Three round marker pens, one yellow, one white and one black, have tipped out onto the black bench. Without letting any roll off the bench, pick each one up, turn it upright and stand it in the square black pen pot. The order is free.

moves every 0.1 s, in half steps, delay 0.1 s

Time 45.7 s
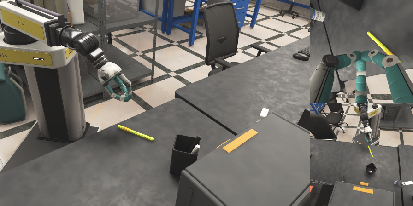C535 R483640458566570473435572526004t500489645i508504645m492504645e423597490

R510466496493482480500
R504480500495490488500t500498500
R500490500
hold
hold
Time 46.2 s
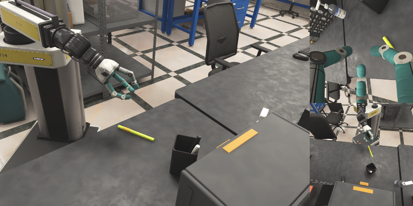C535 R486632457579558480444581514037t500473646i523513647m477513647e419597486

R500500500
R500506500
R500516500e502516500
R500530500e500530500
R500542500e502540500
R500554500e504546498
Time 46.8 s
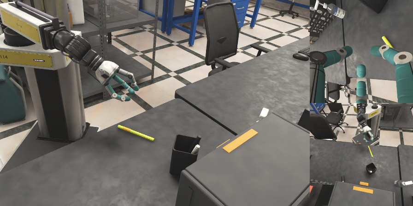C535 R486635457579558480444581514037t500473646i523514647m477513647e419600486

R500562500e506548498
R500558500e504548498
R500556500e502548498
R500552500e500548500
R500554500e502548500
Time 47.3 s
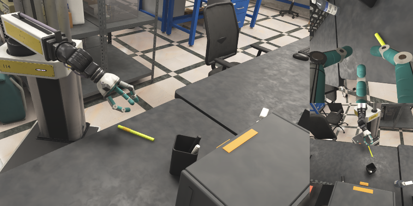C535 R486649457578559480442580515037t500473646i523514647m477513647e420612486

R500554500e502548500
R500556500e502548498
R500554500e500548500
R500552500e500548500
R498552500e500548500
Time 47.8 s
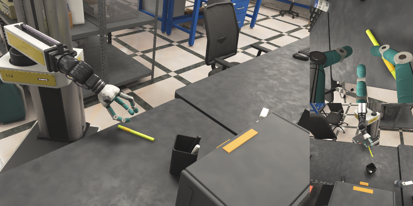C535 R486661457578560480442580515037t500473646i523514647m477513647e420624486

R498550500e498548500
R500540500e496548500
R500526500e498532500
hold
R500500500
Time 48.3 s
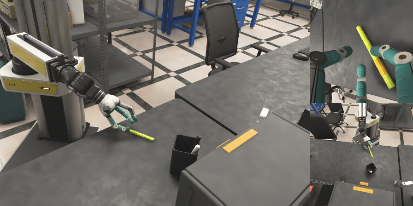C535 R486672457579558480444581514037t500473646i523514647m477513647e419636487

hold
hold
hold
R498506502502504504500
R496512504504508506500
R492518506504512510500
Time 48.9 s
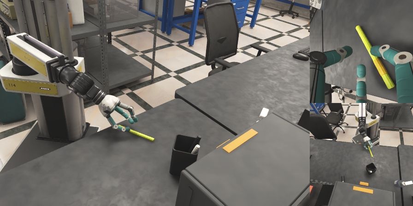C535 R486672457578559479443581515037t500473646i523514647m477513647e419636487

R490520508505514512500
R488524509505516514500
R486524509505518514500
R486522509505516514500
R486520509505512514500
